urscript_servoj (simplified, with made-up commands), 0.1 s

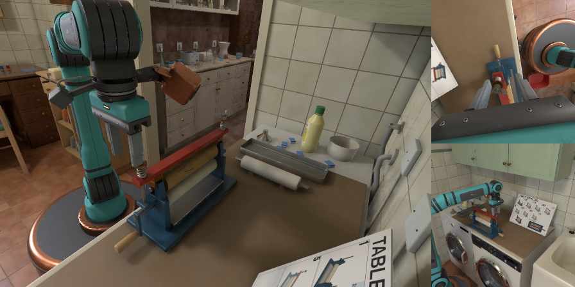R joints 48 -5 89 0 95 -108, 423 -398 257, 0 0 -100, -87 49 0, 53. Base. Camera 625 -764 510, -6 87 -49, 99 10 7
servoj([0.8330, -0.0844, 1.5613, 0.0025, 1.6667, -1.8934])
rq_move(132)
set_base([0.000, 0.000, 0.0000])

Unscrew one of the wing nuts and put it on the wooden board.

servoj([0.7659, -0.1027, 1.5782, 0.0015, 1.6646, -1.8261])
set_base([0.000, 0.000, -0.0002])
